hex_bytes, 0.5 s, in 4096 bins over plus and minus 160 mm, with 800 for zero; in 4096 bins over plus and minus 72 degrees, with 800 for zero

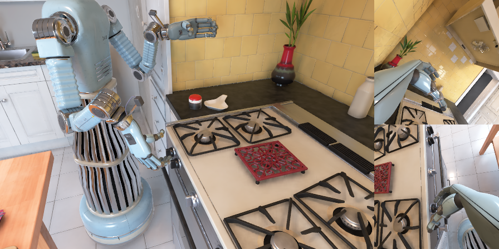R -83 476 632, 57 32 76, 21 84 -51, 76, tips 17 43 128, 25 136 127, 7 136 127, -11 136 123, -28 139 106. L 58 154 957, 36 12 -93, -92 21 -33, 86, tips 16 -38 127, 25 -140 127, 6 -140 127, -11 -141 123, -27 -144 106. Camera 1428, 0 53 85, 100 0 0

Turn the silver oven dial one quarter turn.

907AE36058329809BB4C3800800800800800800800800800800800800800800800800800800800800800361800800800800800800800800800800800800800800800
